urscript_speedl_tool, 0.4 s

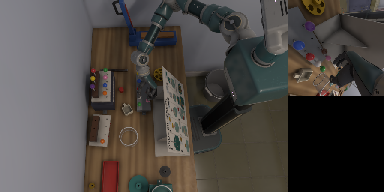R 9 1126 399, -35 63 -69, 91 40 -10, 39, tips 15 20 124, 24 74 126, 6 73 125, -10 40 66, -21 39 60. Camera 1268, 1 94 34, 100 -1 0

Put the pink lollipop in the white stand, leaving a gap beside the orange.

speedl(in_tool([0.074, 0.086, 0.016, -0.34, -0.16, -0.28]), a=5)
rq_move(151)
set_thumb([0.000, 0.000, 0.000])
set_index([0.000, 0.000, 0.000])
set_middle([0.000, 0.000, 0.000])
set_ring([0.000, 0.000, 0.000])
set_little([0.000, 0.000, 0.000])
